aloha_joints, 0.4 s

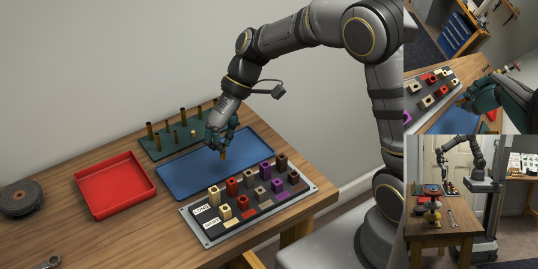R joints 0 20 6 106 41 62 -117, 425 136 950, 3 1 -100, -17 99 0, 7, tips 13 29 105, 20 48 105, 6 49 105. Torso joints 540. Base. Camera -251 511 1673, 67 -33 -67, -50 -86 -8
[0.003, 0.352, 0.098, 1.856, 0.708, 1.090, -2.046, 0.09, 0.013, 0.029, 0.105, 0.020, 0.048, 0.105, 0.006, 0.049, 0.105, 0.540, 0.000, 0.000, 0.000]

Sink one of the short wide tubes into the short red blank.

[-0.003, 0.220, 0.158, 2.143, 0.697, 1.068, -2.266, 0.00, 0.013, 0.032, 0.104, 0.020, 0.047, 0.105, 0.005, 0.047, 0.104, 0.540, 0.000, 0.000, 0.000]
